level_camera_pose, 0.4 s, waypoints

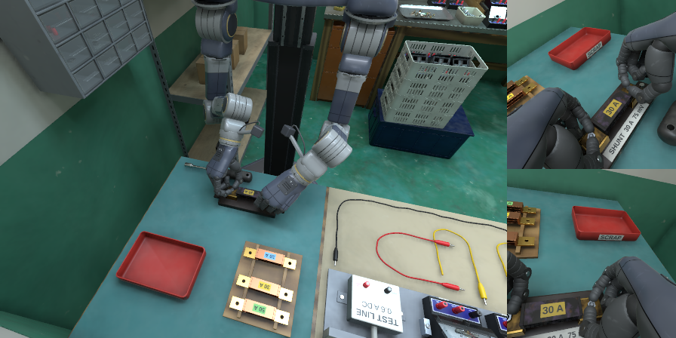R -64 597 415, 26 93 -26, -72 1 -69, 0, tips 18 35 106, 18 57 109, 7 43 74, -10 41 66, -21 39 59. L 30 595 391, -26 93 27, 72 0 69, 0, tips 17 -35 106, 18 -56 108, 6 -43 74, -9 -41 66, -21 -39 60. Base. Camera 633, 0 77 64, 100 0 0
R484649354526593474428501431000t500500500i500500500m500500500r500500500l500500500 L507649348474593527572500569000t500500500i500500500m500500500r500500500l500500500 B500500500

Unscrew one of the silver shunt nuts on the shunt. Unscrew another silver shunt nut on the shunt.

R484649354535593489467501406000t501507497i502493496m500500495r499500495l501500497 L508649348465593513533499594000t501493496i502508495m500500495r499500495l501500497
